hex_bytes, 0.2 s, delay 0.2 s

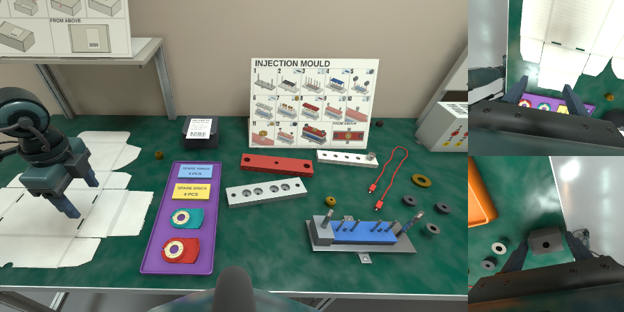R 594 489 185, -1 100 -1, -12 -1 -99, 74. L -322 385 286, -1 100 0, 2 0 100, 70. Base. Head 0 43. Camera 526, 0 68 73, 100 0 0

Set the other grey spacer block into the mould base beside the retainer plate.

7FC7FC8008008008009088008008008008008005D5800800800800800
